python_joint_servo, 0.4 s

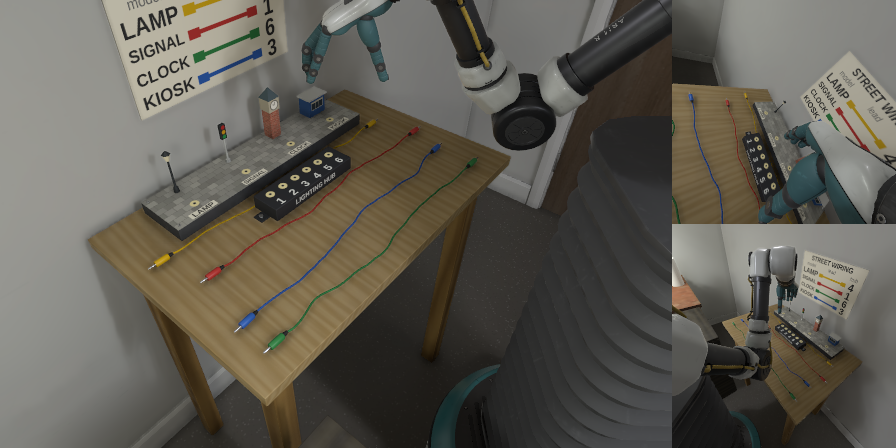R joints 31 11 120 11 -113 6, 491 -268 267, 0 0 -100, 100 0 0, 96, tips 15 -12 123, 21 106 124, 4 106 125, -13 107 122, -28 104 102. Torso joints 389. Base. Camera 483 468 633, 3 -72 -69, -100 -3 -1
arm.servo_j([0.540, 0.185, 2.094, 0.199, -1.966, 0.100])
arm.gripper.move(0.096)
arm.move_thumb(0.015, -0.012, 0.123)
arm.move_index(0.021, 0.106, 0.124)
arm.move_middle(0.004, 0.106, 0.125)
arm.move_ring(-0.013, 0.107, 0.122)
arm.move_little(-0.028, 0.104, 0.102)
torso.move(0.389)
base.move(0.000, 0.000, 0.000)

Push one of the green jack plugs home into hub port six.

arm.servo_j([0.539, 0.186, 2.098, 0.200, -1.968, 0.102])
base.move(0.002, 0.006, 0.251)
